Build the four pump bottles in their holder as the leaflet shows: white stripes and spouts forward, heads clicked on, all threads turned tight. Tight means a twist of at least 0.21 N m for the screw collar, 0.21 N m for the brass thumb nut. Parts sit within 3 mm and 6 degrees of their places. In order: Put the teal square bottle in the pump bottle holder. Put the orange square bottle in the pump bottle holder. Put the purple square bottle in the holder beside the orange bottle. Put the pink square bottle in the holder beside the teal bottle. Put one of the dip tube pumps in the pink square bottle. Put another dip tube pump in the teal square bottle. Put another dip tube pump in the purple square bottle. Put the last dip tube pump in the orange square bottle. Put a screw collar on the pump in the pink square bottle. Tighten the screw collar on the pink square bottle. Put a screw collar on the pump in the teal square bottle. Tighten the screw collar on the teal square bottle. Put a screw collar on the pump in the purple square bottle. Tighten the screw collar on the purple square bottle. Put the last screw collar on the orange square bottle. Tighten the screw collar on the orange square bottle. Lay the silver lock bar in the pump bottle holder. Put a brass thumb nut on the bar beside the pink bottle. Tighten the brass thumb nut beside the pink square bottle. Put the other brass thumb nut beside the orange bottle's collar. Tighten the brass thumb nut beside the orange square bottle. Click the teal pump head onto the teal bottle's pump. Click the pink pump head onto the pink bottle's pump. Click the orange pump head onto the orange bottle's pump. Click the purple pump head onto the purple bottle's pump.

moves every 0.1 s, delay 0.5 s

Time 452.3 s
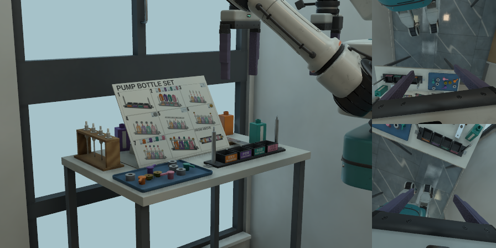C512 R604537612500600500562500578128e672484640 L536535574500600500438500422128e530481500

hold
R500498500 L500498500
R500492500e500492500 L500491500e500492500
R500483500e500483500 L500483500e500483500
R500477500e500478500 L501477500e500478500
R500473500e499477499 L500474500e501477501
R500476500e500478499 L500477500e501478500
R500480500e500480500 L500480500e500480500
R500481500e500481500 L500480500e500480500
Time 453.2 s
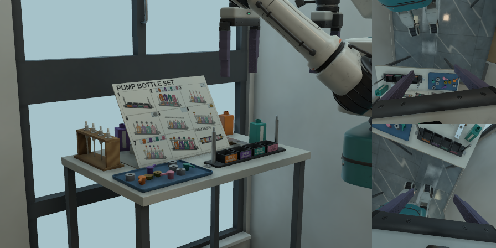C512 R604536612500600500562500578128e672482640 L536534574500600500438500422128e530479500

R500481500e500481500 L500481500e500480500
R500481500e500481500 L500481500e500481500
R500484500e500482501 L500484500e499482500
R500490500e501485501 L500490500e498485499
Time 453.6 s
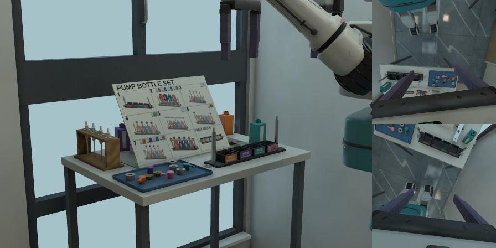C512 R604524612500600500562500578128e672472640 L536522574500600500438500422128e531470500

hold
hold
hold
hold
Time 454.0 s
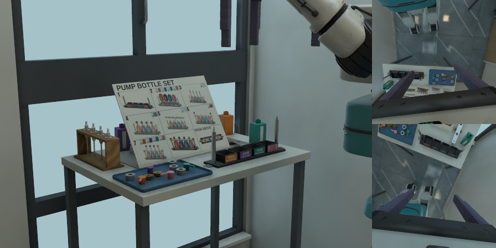C512 R604515612500600500562500578128e672464640 L536513574500600500438500422128e531461500

L500499500
R500500500 B503500496
B511500485
B522499470
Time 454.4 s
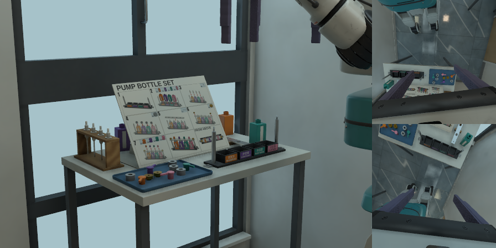C512 R604514612500600500562500578128e672460640 L536512574500600500438500422128e530457500

L499501503 B532499456
B541498444
R501500501 B547497436
R501500501 B551497432
B551497431
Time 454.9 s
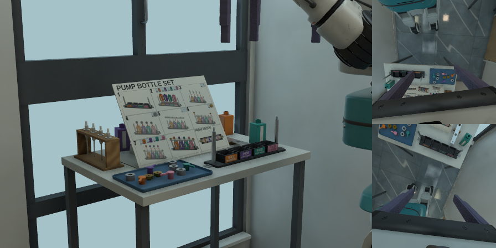C512 R604514614500600500564500577128e673460641 L536512577500600501436500423128e528457503

B548497435
L501500500 B542497442
B534498452
B524499465
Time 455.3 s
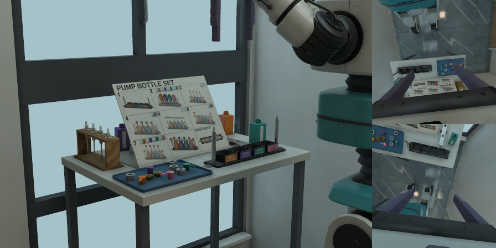C512 R607514629500600500575500566128e679460645 L533512604500600501425500434128e514457532

L500499498 B513500481
R499499498 L499499497 B504500492
L499499497 B502500488
B504500474
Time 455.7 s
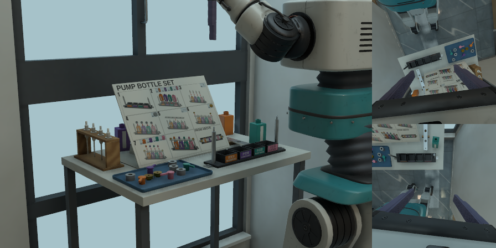C512 R612514646500600500586500551128e687460648 L535512635500600500414500448128e503457571

L501500502 B507500459
B509500447
R501500500 B511500438
R501500499 L501500500 B512499432
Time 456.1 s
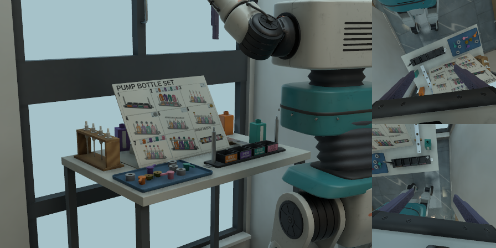C512 R616514654500600500590500543128e690460649 L539512649500600500410500457128e501457585

B512499429
B512499430
B511499434
B510500441
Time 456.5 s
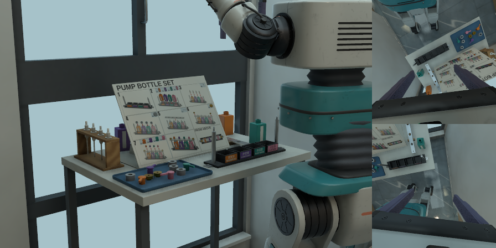C512 R625514654500600500595500533128e698460641 L548512658500600500406500467128e503457599

B508500451
B506500463
L499500499 B504500477
hold
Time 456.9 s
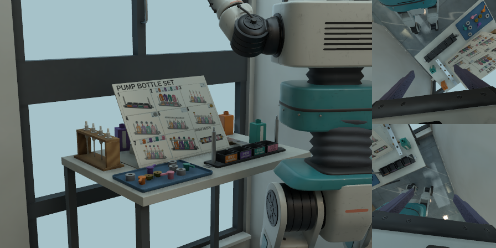C512 R643514653500600500599500512128e712460624 L569512673500600500401500488128e512457625

R499500501 L498500500
hold
R499500500
R500500500
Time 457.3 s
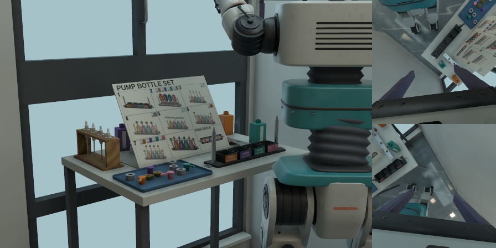C512 R656514649500600500600500496128e719460610 L585512681500600500400500503128e522457642

hold
hold
L498508502500493500460
L496518506500485500460
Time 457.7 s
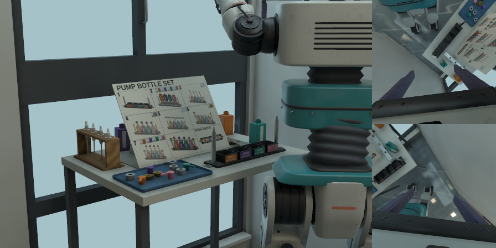C512 R656514649500600500600500495128e719460609 L586512682500600500400500505128e522457643

L493530510500474500460
L489541514500465500500e493507503
L487550517500457500500e494508504
L487555518500453500460e496510507
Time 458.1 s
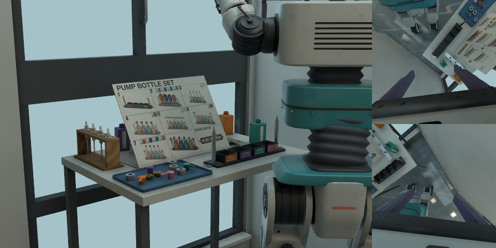C512 R656514649500600500600500495128e719460610 L586512682500600500400500503128e522457643

L487557518500451500472e498512509
L486557518501450500500e500513510
L486557518501451500500e498522513
L486557518501451500500e494533517
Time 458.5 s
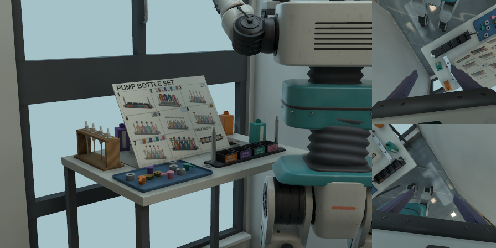C512 R656514649500600500600500495128e719460609 L582528687500600500408500460096e520460645

L486556518501451500500e493538518
L487553518501454500500e495536515
L489547515501461500500e496534512
L492539511501470500500e499527509
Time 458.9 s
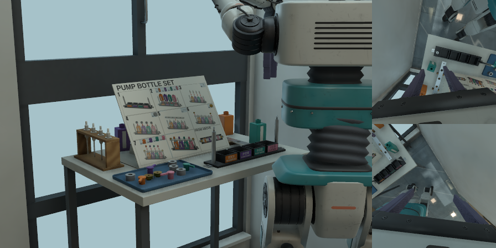C512 R656514649500600500600500495128e719460609 L576553695500600500460499408060e520465649

L496528507501481500500
L498519503501491500500
L499510501501497500500
hold
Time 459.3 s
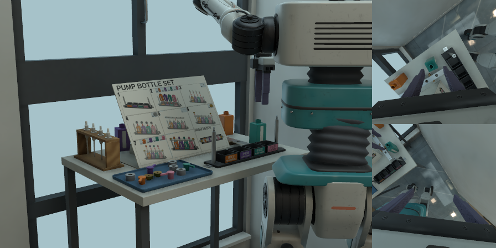C512 R656514649500600500600500495128e719460609 L570577702500600499530499405060e518481656

hold
hold
L500506500
L501514499
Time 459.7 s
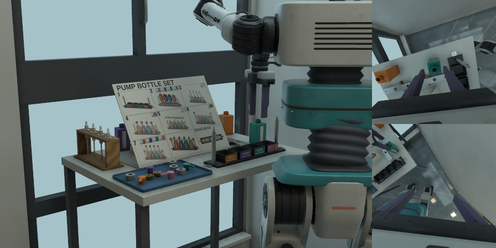C512 R656514649500600500600500495128e719460609 L568589705500600500553500415060e518489659

L501519498500501500500e499515503
L500519499e496518502
L499517500
L500515500
L501513500
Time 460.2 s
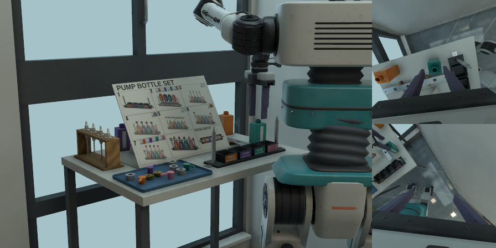C512 R656514649500600500600500495128e719460609 L568590705500600500553500415060e518490659

L500511500
L500506500
hold
hold
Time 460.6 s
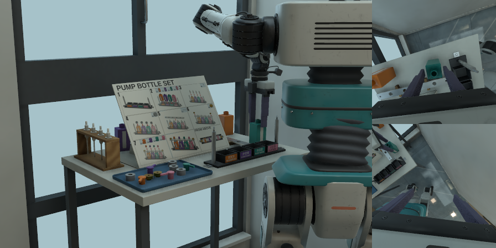C512 R656514649500600500600500495128e719460609 L568598704500600500552500415060e518496661

L500500500500500499460
L500500500500500499460
L500500500500500500460
L500500500500500500460
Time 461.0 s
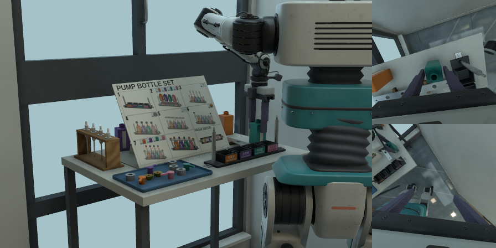C512 R656514649500600500600500495128e719460609 L569602704500600500552500415060e518499661

L500500500500500500490
L500500500500500500490
L500500500500500500490
hold
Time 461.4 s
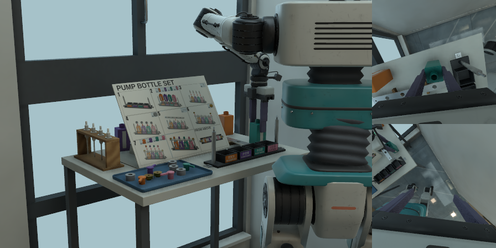C512 R656514649500600500600500495128e719460609 L569602704501600500552500415047e518499661

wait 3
L500491499
L499482496
L496477483500498500500
L492476469499497500500
L490479458499496500500
L489484452499495501500e471488482
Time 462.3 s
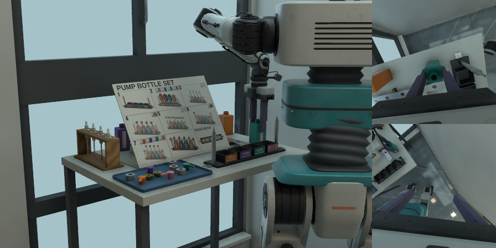C512 R656514649500600500600500495128e719460609 L569602704500600500552500415047e518499661

L488488450499495501500e472494482
L488491450499495500500e474494481
L489494455499495500500
L491499462499496500500e482502487
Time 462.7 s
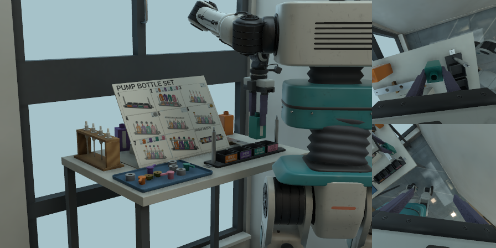C512 R657514649500600500600500495128e719460609 L567593697501600501554500416047e512492657

L494504475499497500500e486509492
L497507486e493510497
L499505494e498507500
L500501499
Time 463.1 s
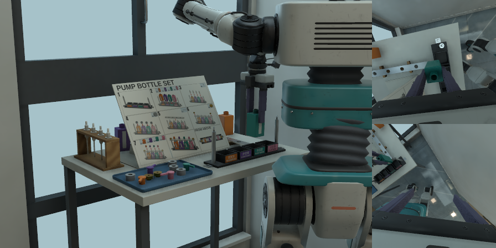C512 R656514649500600500600500495128e719460609 L562587676500600501560501420047e499488649

hold
hold
L500507500
L500514499
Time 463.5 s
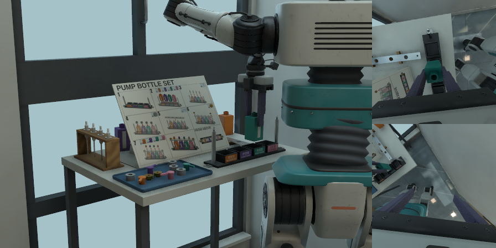C512 R656514649500600500600500495128e719460609 L559589664501600500564500423047e493490645

L500515500
L500513500
L500513500
L500513500e502511503
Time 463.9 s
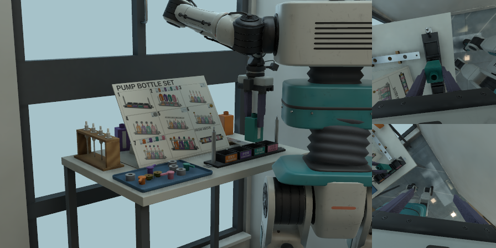C512 R656514649500600500600500495128e719460609 L559589664501600500564500423047e493491645

L500511500e501513502
L500509500e500513501
L500506500e499509500
hold
